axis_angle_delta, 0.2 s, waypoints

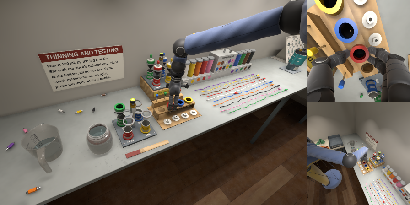R 710 -580 79, 1 0 -100, -70 71 -1, 49, tips 0 -35 176, 15 35 178, -15 37 177. Base. Camera 280 45 695, 53 -57 -63, -69 -72 7

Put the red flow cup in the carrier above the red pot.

position: 0.0 0.0 0.1; rotation: 0.07 -0.03 -1.00 0.5; gripper: 3.4; thumb: 0.0 1.2 -0.3; index: 0.0 -1.0 -0.2; middle: 0.0 -0.8 -0.1
base: 0.0 0.0 0.0
